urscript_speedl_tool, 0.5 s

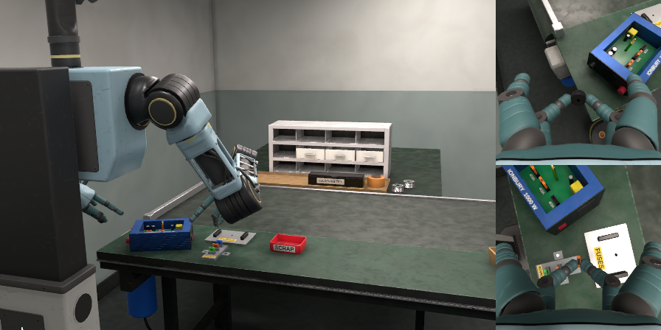R -115 503 1518, -42 88 23, 53 4 85, 112, tips 19 -92 115, 19 91 116, -19 8 130, -19 -7 129. L -458 491 1560, 49 71 51, 72 0 -69, 112, tips 19 75 127, 19 -75 127, -19 -18 130, -19 18 130. Base. Camera 591, -1 22 98, 100 2 0

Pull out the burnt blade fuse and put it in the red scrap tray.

speedl(in_tool([-0.168, 0.104, -0.077, -0.52, 0.22, 0.68]), a=5) # right
rq_move(0) # right
set_thumb([0.000, 0.000, 0.000]) # right
set_index([0.000, 0.000, 0.000]) # right
set_middle([0.000, 0.000, 0.000]) # right
set_ring([0.000, 0.000, 0.000]) # right
speedl(in_tool([0.001, 0.000, -0.001, 0.00, 0.00, 0.00]), a=5) # left
rq_move(0) # left
set_thumb([0.000, 0.000, 0.000]) # left
set_index([0.000, 0.000, 0.000]) # left
set_middle([0.000, 0.000, 0.000]) # left
set_ring([0.000, 0.000, 0.000]) # left
set_base([0.000, 0.000, 0.000])
